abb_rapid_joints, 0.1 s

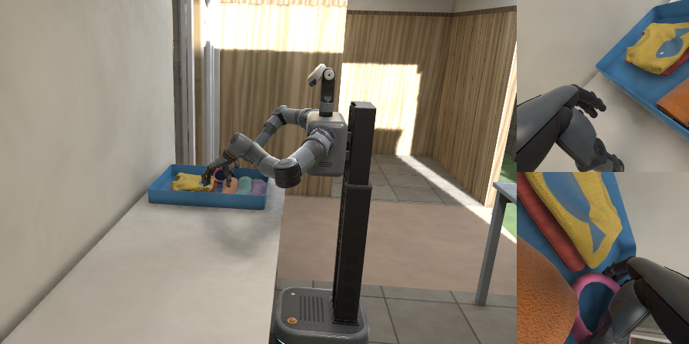R joints 62 72 -92 118 24 -75 73, 564 -287 847, 0 -50 -87, 100 -1 0, 96, tips 17 -17 120, 30 110 122, 6 113 122, -18 105 121. L joints 36 75 -44 138 46 -72 61, 507 163 959, -1 0 -100, -98 19 1, 80, tips 16 1 123, 28 -95 125, 6 -95 125, -17 -95 121. Torso joints 627. Base. Camera 177 2010 1605, 8 -95 -30, -100 -9 3
T_ROB_R: MoveAbsJ [62.1,72.1,-91.7,117.8,23.8,-75.0,72.9], vmax, fine, tool0;
T_ROB_R: g_MoveTo 96.0;
T_ROB_R: Set_thumb [17.2,-17.1,119.9];
T_ROB_R: Set_index [29.5,110.4,121.6];
T_ROB_R: Set_middle [5.6,112.6,121.9];
T_ROB_R: Set_ring [-17.8,105.4,121.1];
T_ROB_L: MoveAbsJ [36.4,74.8,-43.8,137.8,45.7,-71.7,61.3], vmax, fine, tool0;
T_ROB_L: g_MoveTo 79.6;
T_ROB_L: Set_thumb [16.5,1.3,123.3];
T_ROB_L: Set_index [27.9,-94.8,125.2];
T_ROB_L: Set_middle [5.6,-94.8,124.7];
T_ROB_L: Set_ring [-16.9,-95.0,121.5];
Set_torso [626.6];
Set_base [0.0,0.0,0.0];

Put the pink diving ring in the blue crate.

T_ROB_R: MoveAbsJ [60.2,73.6,-90.6,117.7,23.3,-70.3,74.8], vmax, fine, tool0;
T_ROB_R: Set_thumb [16.4,-2.0,122.9];
T_ROB_R: Set_index [29.5,93.6,126.5];
T_ROB_R: Set_middle [5.6,102.3,124.0];
T_ROB_R: Set_ring [-17.9,99.7,123.0];
T_ROB_L: MoveAbsJ [36.4,74.7,-43.9,137.9,45.7,-71.8,61.4], vmax, fine, tool0;
T_ROB_L: g_MoveTo 79.8;
T_ROB_L: Set_thumb [16.6,1.3,123.4];
T_ROB_L: Set_index [27.8,-94.5,125.2];
T_ROB_L: Set_middle [5.6,-94.4,124.7];
T_ROB_L: Set_ring [-16.7,-94.7,121.5];
